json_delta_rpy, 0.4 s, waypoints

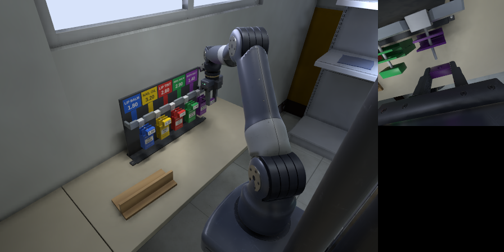R 522 -344 180, -6 1 -100, -1 -100 -1, 40. Base. Camera -35 448 737, 53 -60 -59, -74 -67 2

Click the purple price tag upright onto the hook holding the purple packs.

{"arm": {"position": {"x": 3.1, "y": 0.3, "z": 0.3}, "rotation": {"roll": 0.4, "pitch": 0.5, "yaw": 0.0}, "grip": 0.00}, "base": {"forward": 0.0, "left": -0.2, "turn_left": 0.0}}
